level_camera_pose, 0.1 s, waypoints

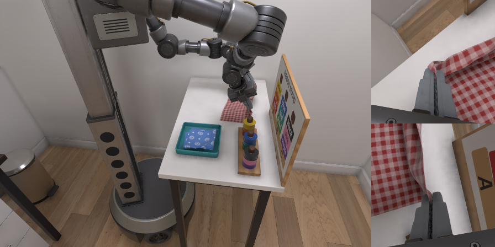R 252 581 815, 46 88 12, 88 -43 -20, 2. L 308 577 1006, 56 79 -24, -78 40 -49, 2. Base. Camera 1451, -4 63 77, 100 6 0
R563645454546588512588457480002 L577644501556579476422540451002 B500500500

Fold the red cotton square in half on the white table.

R558647455547588510587456478000 L573646503546584472418528449002
